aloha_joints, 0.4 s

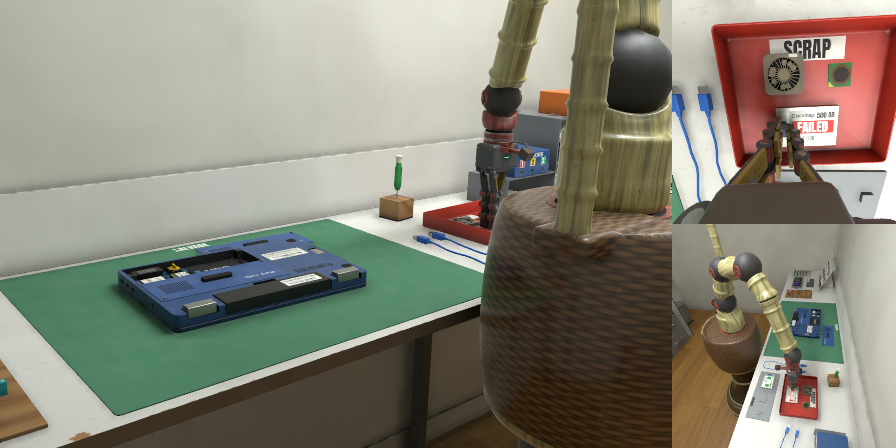R joints 34 21 44 87 0 28 -34, 474 -294 32, -1 0 -100, 2 -100 0, 5. Torso joints 263. Base. Camera -498 965 448, 74 -61 -27, -63 -78 2
[0.586, 0.361, 0.773, 1.521, -0.005, 0.485, -0.598, 0.04, 0.263, 0.000, 0.000, 0.000]

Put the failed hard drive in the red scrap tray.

[0.586, 0.363, 0.773, 1.520, -0.004, 0.487, -0.599, 0.13, 0.263, 0.000, 0.000, 0.000]
